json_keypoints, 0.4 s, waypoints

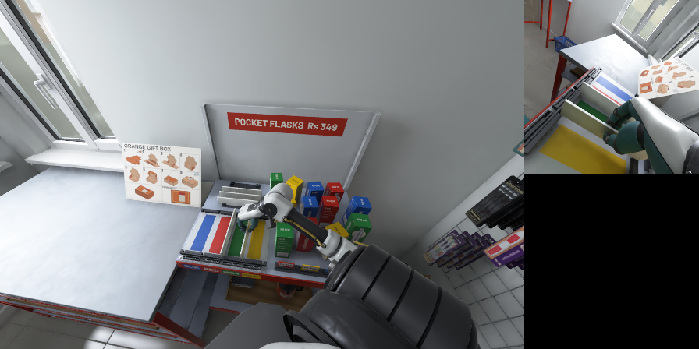R 391 -264 55, 0 10 -100, 75 66 7, 1, tips 15 38 124, 24 55 125, 6 54 125, -10 43 56, -22 41 52. Base. Head -40 40. Camera 58 -60 674, 58 -49 -65, -64 -77 0
{"arm": {"points": [391.2, -275.6, 174.0, 383.5, -270.9, 53.9, 399.3, -256.8, 55.3], "thumb": [15.4, 38.4, 124.4], "index": [24.0, 54.7, 125.5], "middle": [6.1, 54.5, 125.5], "ring": [-10.2, 42.6, 56.4], "little": [-21.7, 41.3, 51.5]}, "base": [0.0, 0.0, 0.000], "head": [-0.697, 0.701]}

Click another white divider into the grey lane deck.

{"arm": {"points": [385.6, -271.1, 166.3, 381.4, -268.6, 46.0, 396.3, -255.3, 47.4], "thumb": [17.7, 45.5, 122.4], "index": [23.1, 51.0, 124.2], "middle": [6.5, 51.4, 124.4], "ring": [-10.5, 42.0, 56.9], "little": [-21.2, 40.9, 51.9]}, "base": [0.0, -0.1, 0.000], "head": [-0.695, 0.701]}
